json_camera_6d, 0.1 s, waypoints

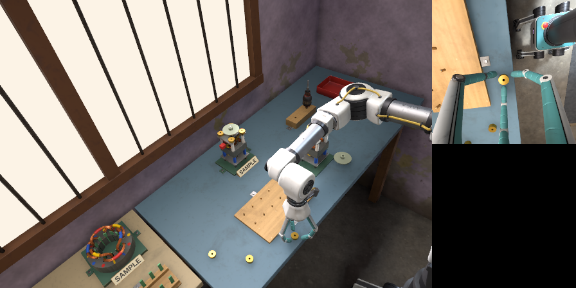R 271 311 1067, 15 72 68, 10 67 -73, 38, tips 0 -26 199, 22 13 199, -22 13 200. Base. Camera 1004, -15 -72 -68
{"arm": {"position": [0.271, 0.311, 1.067], "rotation": [0.984, -0.177, -0.029, 0.099, 0.674, -0.732], "gripper": 0.038, "thumb": [0.000, -0.026, 0.199], "index": [0.022, 0.013, 0.199], "middle": [-0.022, 0.013, 0.200]}, "base": [0.000, 0.000, 0.000]}

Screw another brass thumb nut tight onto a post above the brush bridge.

{"arm": {"position": [0.271, 0.311, 1.067], "rotation": [0.984, -0.175, -0.030, 0.097, 0.669, -0.737], "gripper": 0.036, "thumb": [0.000, -0.023, 0.199], "index": [0.020, 0.012, 0.199], "middle": [-0.020, 0.011, 0.199]}, "base": [0.000, 0.000, 0.000]}
